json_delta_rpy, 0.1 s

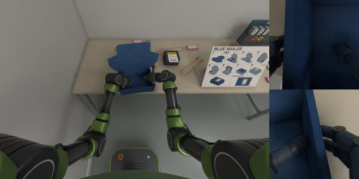R 675 -121 842, 63 2 -77, 4 -100 0, 12, tips 0 -14 140, 12 14 145, -12 16 145. L 620 99 828, 47 22 -85, 10 -97 -20, 59, tips 0 38 145, 12 -38 146, -12 -38 146. Base. Head 0 58. Camera 100 -1 1577, 53 0 -85, 0 -100 0

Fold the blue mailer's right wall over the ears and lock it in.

{"right": {"position": {"x": -0.6, "y": -0.4, "z": -9.0}, "rotation": {"roll": -0.5, "pitch": 0.5, "yaw": -0.2}, "grip": 0.00, "thumb": {"thumb_x": 0.0, "thumb_y": -2.9, "thumb_z": 1.8}, "index": {"index_x": 0.0, "index_y": 1.8, "index_z": 1.4}, "middle": {"middle_x": 0.0, "middle_y": 1.7, "middle_z": 0.6}}, "left": {"grip": 0.53}}
